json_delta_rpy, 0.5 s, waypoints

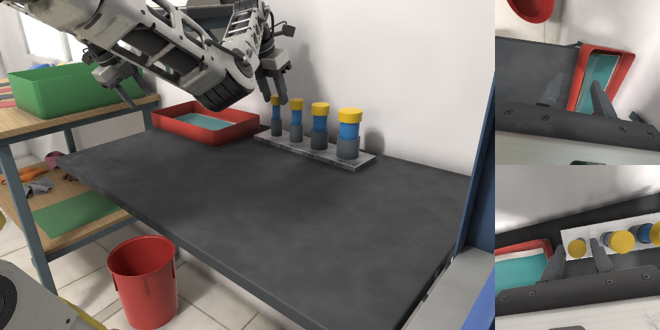R 625 -252 111, 35 -13 -93, -33 -94 1, 41. L 549 110 106, 44 -15 -88, 83 -29 47, 45. Base. Camera -212 -583 335, 82 41 -41, 43 -90 -4

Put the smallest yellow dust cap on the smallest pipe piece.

{"right": {"position": {"x": -1.4, "y": 0.2, "z": 18.4}}, "left": {"position": {"x": -0.1, "y": 0.3, "z": 0.0}}}
